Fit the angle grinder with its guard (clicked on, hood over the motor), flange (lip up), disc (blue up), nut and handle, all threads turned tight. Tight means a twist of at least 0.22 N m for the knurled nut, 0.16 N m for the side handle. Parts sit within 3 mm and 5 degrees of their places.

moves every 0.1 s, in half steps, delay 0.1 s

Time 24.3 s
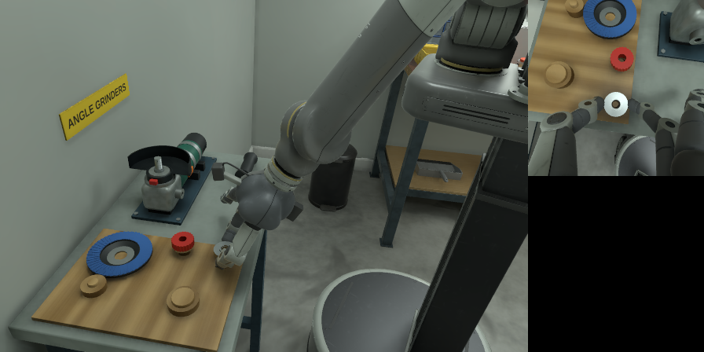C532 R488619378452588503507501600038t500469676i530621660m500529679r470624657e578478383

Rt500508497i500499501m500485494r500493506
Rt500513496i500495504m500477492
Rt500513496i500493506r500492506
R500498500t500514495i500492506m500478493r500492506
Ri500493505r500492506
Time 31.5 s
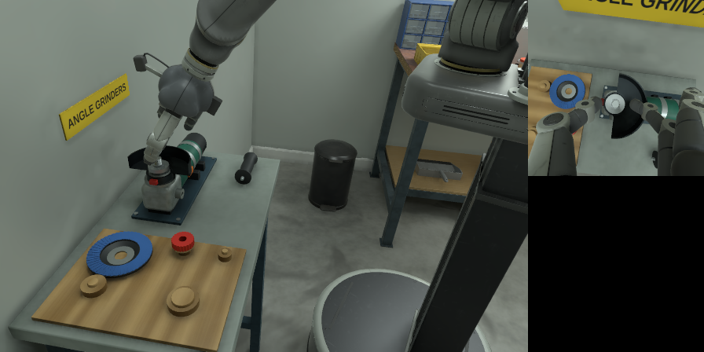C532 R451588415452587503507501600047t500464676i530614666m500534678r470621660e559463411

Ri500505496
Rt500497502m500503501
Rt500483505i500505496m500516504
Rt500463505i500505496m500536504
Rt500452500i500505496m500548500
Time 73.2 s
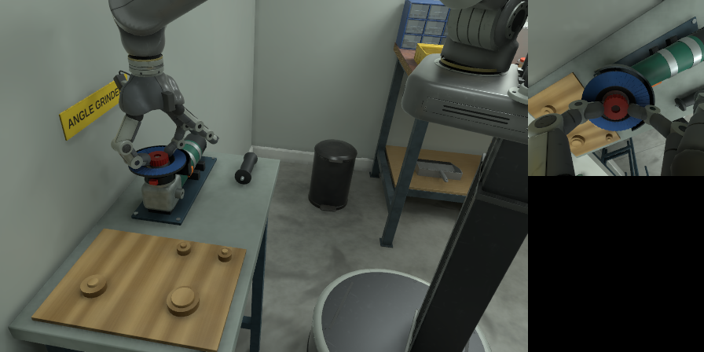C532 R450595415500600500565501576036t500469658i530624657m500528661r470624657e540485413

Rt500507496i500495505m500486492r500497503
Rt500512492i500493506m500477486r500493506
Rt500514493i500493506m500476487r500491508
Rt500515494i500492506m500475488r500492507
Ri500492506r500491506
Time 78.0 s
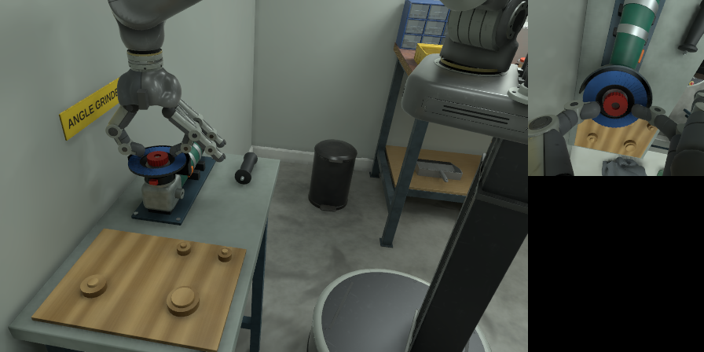C532 R450593415500600500600500508048t500464658i530625657m500535660r470625657e541486410

R529466507
R529476507
R521484506
R510492504
hold
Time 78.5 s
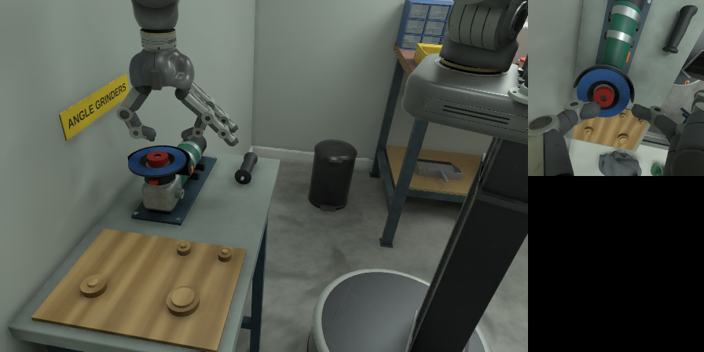C532 R456584416500600499600500508048t500464658i530625657m500535660r470625657e547478409

hold
Rt500499501m500500501
Rt500492509i500494505m500508508r500494505
Rt500475518i500483512m500526517r500483512
Rt500458519i500473518m500538518r500473518
Rt500458511i500472516m500541510r500472516
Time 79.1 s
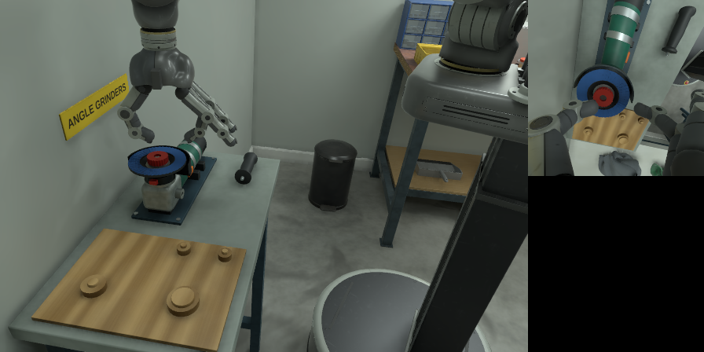C532 R456584416500600500600500508066t500455667i530619662m500544669r470619662e547478409

Rt500467502
Rt500481497m500513500
Rm500508499
hold
R502500500500502502500t500503499i500494500m500496499r500494500
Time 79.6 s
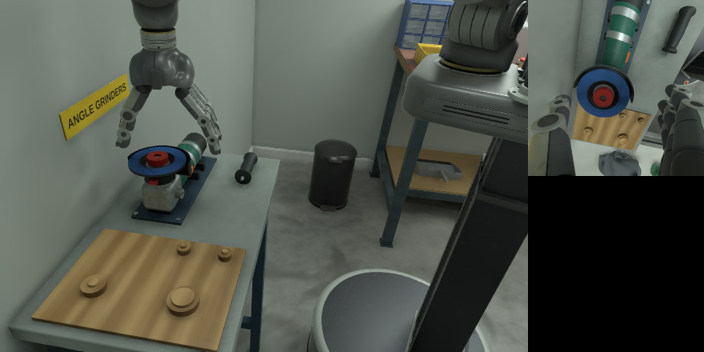C532 R456584416500600500600500508152t500410677i530591678m500586679r470591677e547478409

R504498503497506504500t500511500i500487501m500489500r500487501
R505496505493510505500t500512500i500488500m500489500r500487500
R510496512487518508500t500510500i500489500m500490500r500488500
R514496514480528513500t500508499i500490499m500490499r500489499
R517494519477538516500t500506500i500489500m500490500r500489500
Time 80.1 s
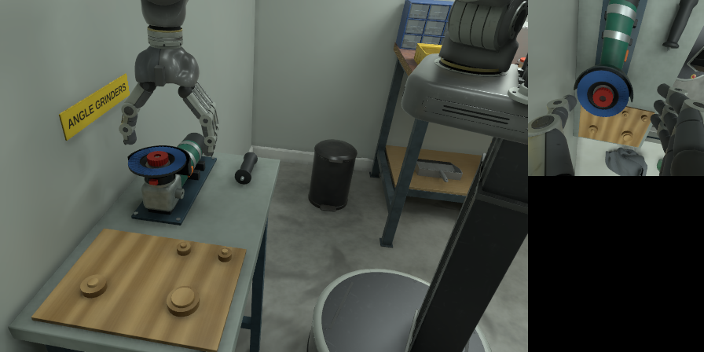C532 R457584417496600494600504499134t500420676i530577679m500577679r470576678e550474410

R521494520476542520500t500506500i500489500m500490500r500488500
R523496520478544523500t500507500i500488500m500488500r500487500
R523496520482546523500t500508499i500489500m500489500r500488500
R523498520488546524500t500509499i500489500m500489500r500488500
R523500520492546523500t500509499i500488500m500489500r500488500
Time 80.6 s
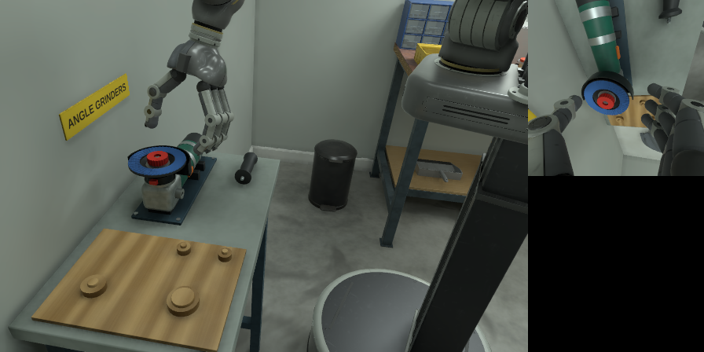C532 R462583422473594480591518462110t500428677i530561678m500562678r470560678e560459416

R523500520494542521500t500509500i500488500m500489500r500488500
R521500518496538522500t500510500i500488500m500488500r500488500
R519502517501536518500t500511500i500488500m500488500r500488500
R520506515504532515500t500511500i500488500m500488500r500489500e530508452
R518506511504530513500t500511500i500495500m500489500r500495500e535526423
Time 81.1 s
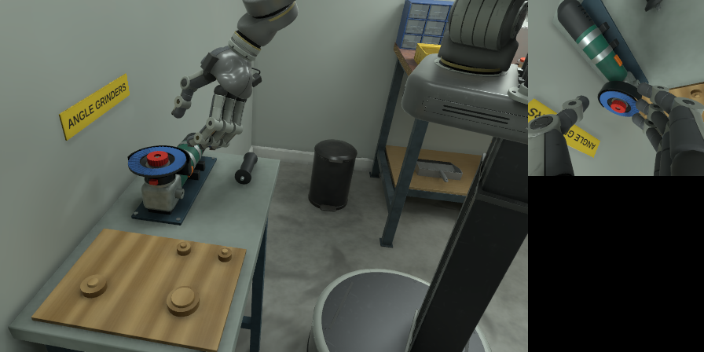C532 R467582428447585491562531428081t500441676i530544678m500545678r470542678e570451418

R516504511504532513500t500512500i500494500m500494500r500496500
R519506517504540515500t500512500m500496500
R523510522505546517500t500512500r500498500
R525510520506550515500t500502500m500497500r500498500
R525512520504554513500t500508498i500494499m500494499r500494499
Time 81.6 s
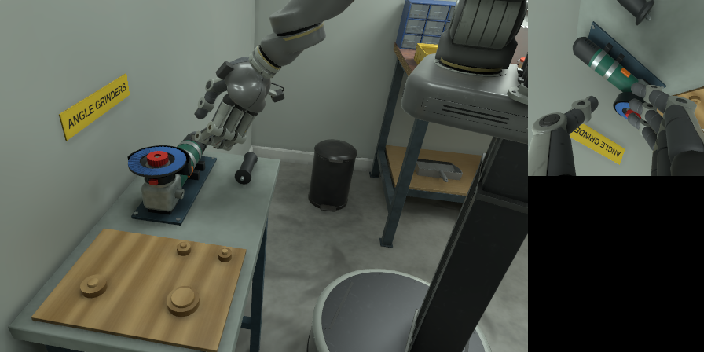C532 R473584434437576517525540412051t500459676i530533678m500533678r470533678e581462394

R522516524498556510500t500502500i500499500m500499500r500499500
R520518524495554505500t500510498i500495499m500497499r500496499
R519518521491554503500t500502501i500502500m500503500r500503501
R517518521486554500500
R517516519482552499500t500499501
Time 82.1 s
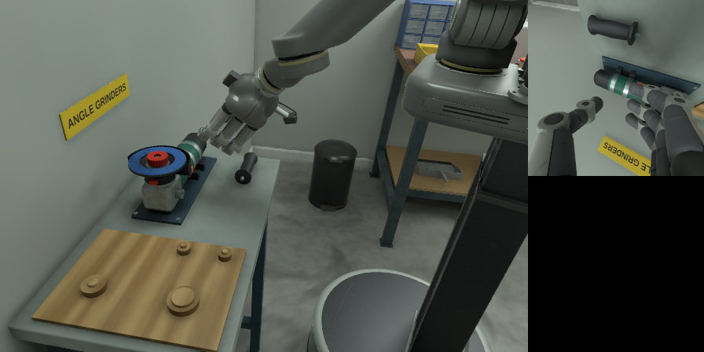C532 R480588440448573546475538411040t500466675i530529678m500530678r470530678e583469387

R515516521478550498500r500501500
R513516520476548496500
R513514520472548495500
R513514518470546495500
R513516518470546495500
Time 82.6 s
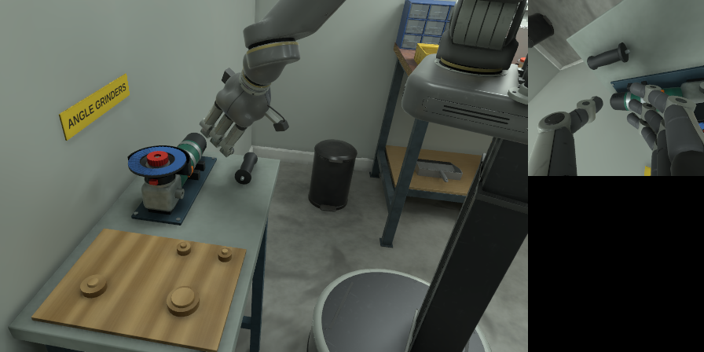C532 R485593446474584548435521427044t500465676i530532678m500532678r470532678e570464400

R511516520468544497500
R511516520466544496500
R512516522466544496500
R511516520466544498500
R513518520464542498500
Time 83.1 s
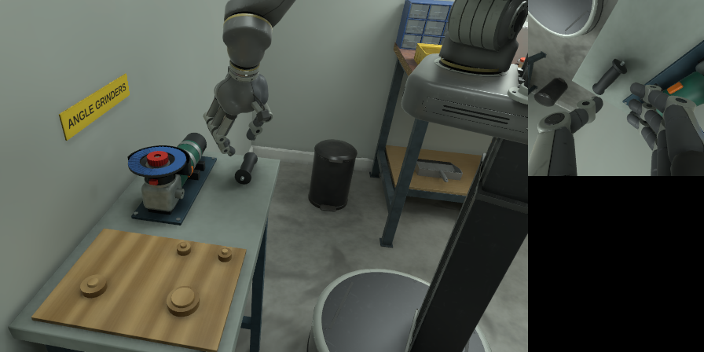C532 R489598451494596528410507458044t500465676i530532678m500532678r470532678e558459420

R513518520464542498500
R514520523464542500500
R515520521465542500500
R511518518469538501500
R510516514473530502500
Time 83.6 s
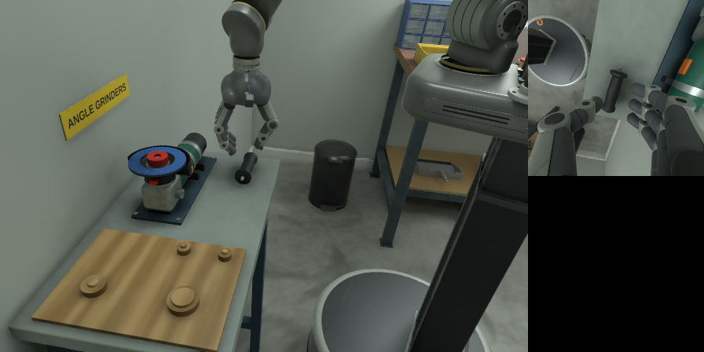C532 R493604455500600496400500498044t500465676i530532678m500532678r470532678e551456443

R508510512482522501500
R507506507489514502500
R504502503494506501500
hold
hold
